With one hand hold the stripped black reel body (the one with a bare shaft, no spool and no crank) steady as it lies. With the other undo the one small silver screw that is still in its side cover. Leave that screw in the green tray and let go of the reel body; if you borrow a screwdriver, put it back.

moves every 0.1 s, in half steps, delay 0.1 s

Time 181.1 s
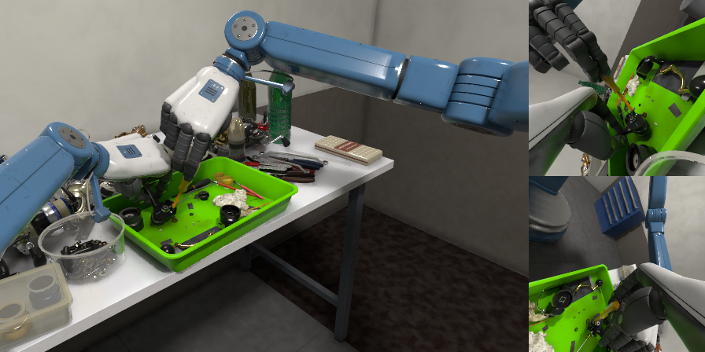C526 R460584438460590517468504405000t521552676i533580678m508565673r486561580l469559572e590543417 L435608452490583554422527443000t521449676i523423678m509436589r485439580l469441572e432552297

hold
hold
hold
hold
R496506498502498499500
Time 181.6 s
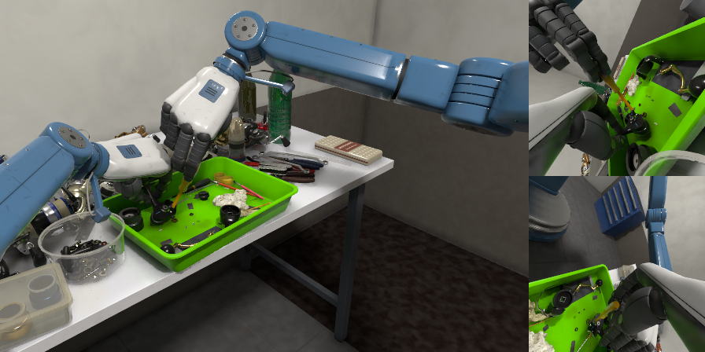C526 R460584438460590517468504405000t521552676i533580678m508565673r486561580l469559572e590543417 L434609452490583554422527443000t521449676i523423678m509436589r485439580l469441572e432552297

R498506497506490498500
R497506495511482495500
R497508492515476494500
R496508493519470492500
R496508493520468491500
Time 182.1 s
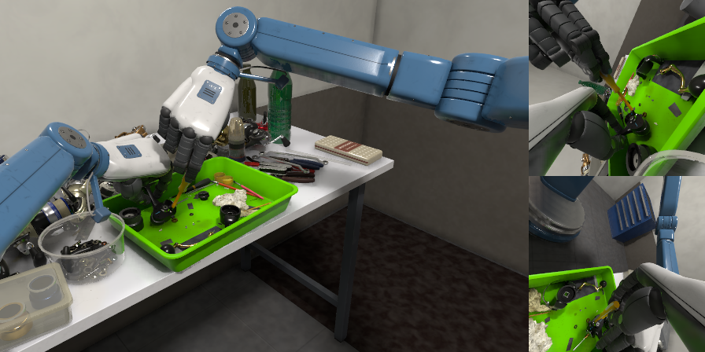C526 R460584437460590519483513402000t521552676i533580678m508565673r486561580l469559572e586541417 L434609452490583554422527443000t521449676i523423678m509436589r485439580l469441572e432552297

R496508491520468491500
R498508494520468491500
R498508494520468491500
R497506492519468489500
R496506493519468489500
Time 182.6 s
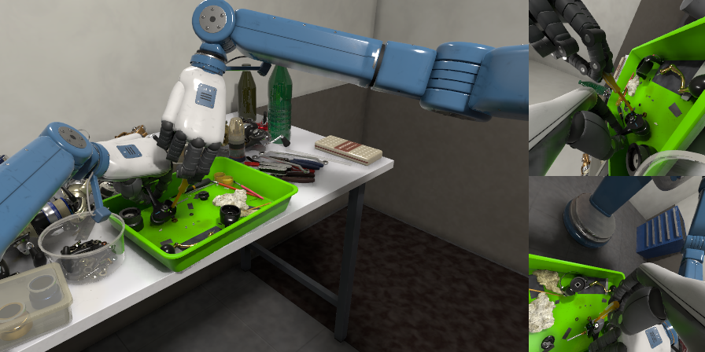C526 R460584436460589523514531406000t521552676i533580678m508565673r486561580l469559572e579536416 L434609452490583554422527443000t521449676i523423678m509436589r485439580l469441572e432552297

R497508495519468489500
R498508494519468489500
R499508496519468489500
R498504494519468489500
R498504494519468489500
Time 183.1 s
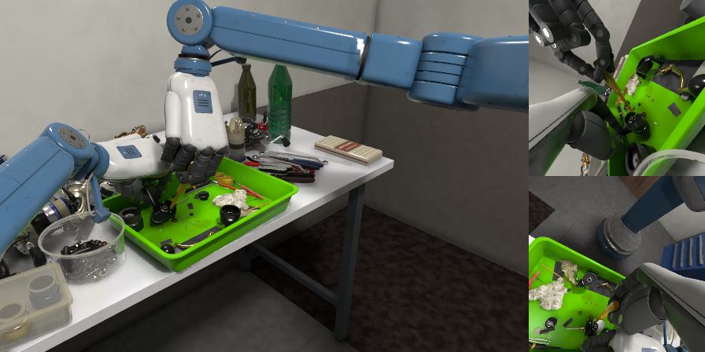C526 R460585435460588527546544423000t521552676i533580678m508565673r486561580l469559572e572531416 L434609452490583554422527443000t521449676i523423678m509436589r485439580l469441572e432552297

R499504496518468490500
R501504497518468490500
R501506497518468490500
R499506496519468489500
R499506496519466489500
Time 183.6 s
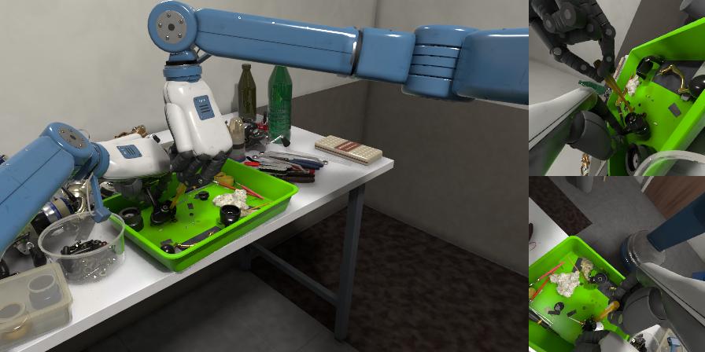C526 R461586435459587528567550446000t521552676i533580678m508565673r486561580l469559572e569529415 L434609452490583554422527443000t521449676i523423678m509436589r485439580l469441572e432552297

R499506496519466489500
R499506498518468490500
R499506498518468490500
R501508497518470490500
R499506498513476491500
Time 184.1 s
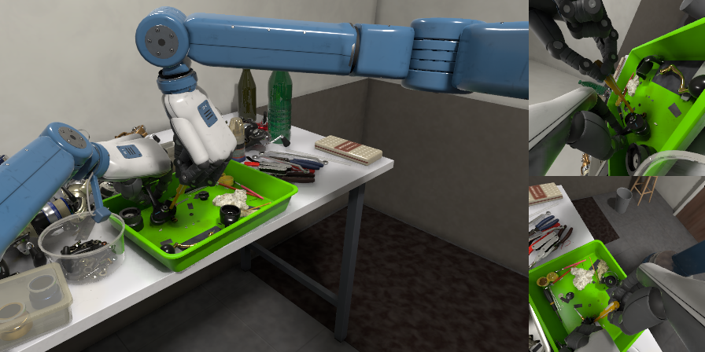C526 R461586434457585530585550480000t521552676i533580678m508565673r486561580l469559572e568525416 L434609452490583554422527443000t521449676i523423678m509436589r485439580l469441572e432552297

R496506498508486494500
R496506498503494498500
hold
hold
R497504499
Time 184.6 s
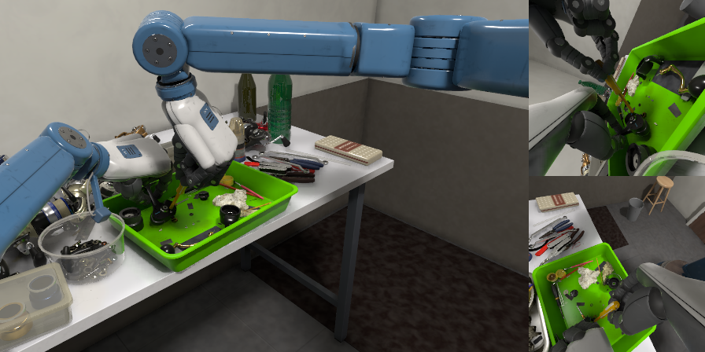C526 R461586434457585531587548488000t521552676i533580678m508565673r486561580l469559572e568524416 L435609452490583554422527443000t521449676i523423678m509436589r485439580l469441572e432552297

hold
L501498497496500498500
L499498498492502496500
L497498499488504493500
L500496500487504492500
